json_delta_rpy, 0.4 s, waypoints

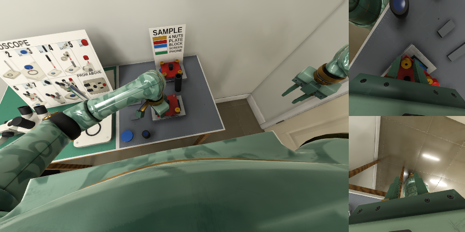R 301 -553 139, 1 0 -100, -87 -49 -1, 37. L 374 13 61, 0 0 -100, 86 50 0, 33. Base. Camera 122 -12 575, 39 -8 -92, -19 -98 0

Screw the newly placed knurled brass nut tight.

{"right": {"position": {"x": 0.0, "y": 0.1, "z": -0.3}}, "left": {"position": {"x": 0.2, "y": -0.2, "z": 0.4}, "rotation": {"roll": 0.4, "pitch": 0.3, "yaw": 51.5}}, "base": {"forward": 0.0, "left": -0.1, "turn_left": 0.0}}
